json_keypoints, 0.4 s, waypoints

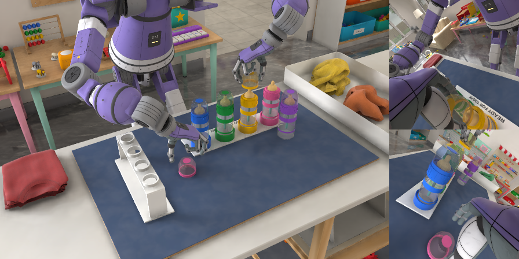R 557 -131 81, 0 1 -100, 9 100 1, 80, tips 15 -1 124, 23 95 125, 6 94 125, -10 41 66. L 468 154 221, 0 0 -100, 41 91 0, 48, tips 15 -12 124, 24 -75 126, 7 -76 126, -10 -42 56. Base. Camera 1401 -519 841, -73 36 -58, 47 88 -4
{"right": {"points": [557.3, -132.8, 201.3, 553.0, -181.5, 80.7, 561.9, -81.4, 81.8], "thumb": [15.0, -1.2, 124.2], "index": [23.5, 94.6, 124.9], "middle": [6.4, 94.1, 125.4], "ring": [-10.0, 40.6, 66.3]}, "left": {"points": [467.7, 154.0, 341.1, 482.0, 184.6, 221.1, 454.2, 122.8, 221.2], "thumb": [15.1, -12.5, 124.3], "index": [24.0, -75.0, 125.6], "middle": [6.6, -75.6, 125.6], "ring": [-10.1, -42.4, 56.0]}, "base": [0.0, 0.0, 0.000]}

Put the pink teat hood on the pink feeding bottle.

{"right": {"points": [558.0, -133.5, 201.7, 553.7, -182.1, 81.1, 562.6, -82.3, 82.2], "thumb": [15.1, -0.6, 124.1], "index": [23.4, 95.1, 125.7], "middle": [6.4, 94.3, 125.4], "ring": [-9.9, 40.4, 65.8]}, "left": {"points": [463.5, 158.5, 331.9, 474.2, 182.9, 212.0, 451.7, 135.0, 211.9], "thumb": [15.3, -26.5, 123.4], "index": [23.5, -68.7, 125.1], "middle": [6.5, -68.0, 123.9], "ring": [-10.1, -42.0, 56.7]}}
